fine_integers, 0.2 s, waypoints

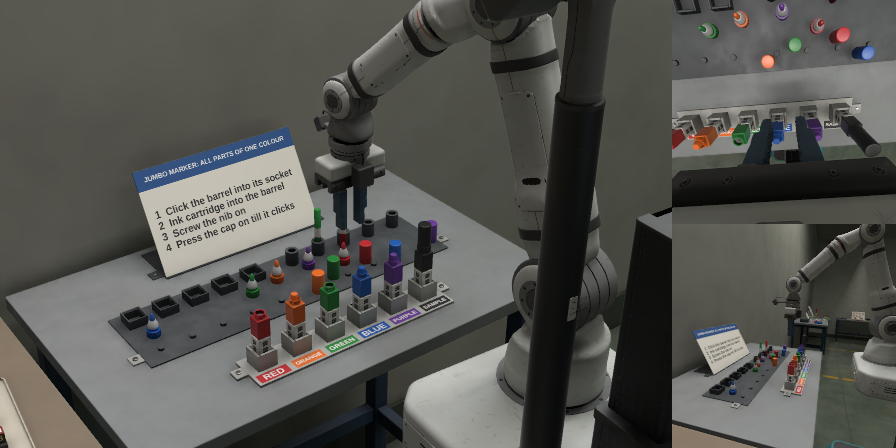R 479 86 171, 0 0 -100, 8 -100 0, 26. Base. Camera -820 907 1036, 74 -45 -49, -52 -85 -1
47925,8574,17064,-31389,-1179,-12,2556,0,0,0

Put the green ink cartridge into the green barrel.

53617,7279,17050,-31407,-1184,-21,2556,-5,0,0
